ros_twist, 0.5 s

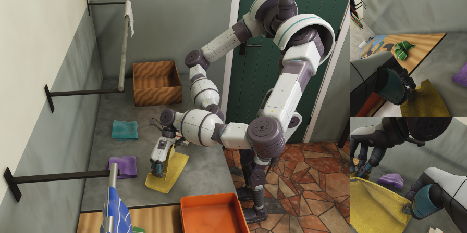R 573 218 882, 44 11 -89, 89 -14 43, 0, tips 23 47 154, 30 66 155, 6 60 154. L 657 401 881, 4 12 -99, -39 -91 -12, 0, tips 21 -44 154, 34 -62 155, 6 -64 154. Base. Camera 666 1351 1913, -7 -79 -60, -100 10 -1

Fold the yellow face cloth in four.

right_twist: {linear: {x: -0.046, y: 0.022, z: -0.055}, angular: {x: -0.06, y: -0.14, z: -0.11}}
right_gripper: {position: 0.000}
right_thumb: {thumb_x: 0.000, thumb_y: 0.000, thumb_z: 0.000}
right_index: {index_x: 0.000, index_y: 0.000, index_z: 0.000}
right_middle: {middle_x: 0.000, middle_y: 0.000, middle_z: 0.000}
left_twist: {linear: {x: -0.023, y: 0.008, z: -0.035}, angular: {x: 0.06, y: -0.01, z: -0.04}}
left_gripper: {position: 0.000}
left_thumb: {thumb_x: 0.000, thumb_y: 0.000, thumb_z: 0.000}
left_index: {index_x: 0.000, index_y: 0.000, index_z: 0.000}
left_middle: {middle_x: 0.000, middle_y: 0.000, middle_z: 0.000}
cmd_vel: {linear: {x: 0.000, y: 0.000}, angular: {z: 0.000}}
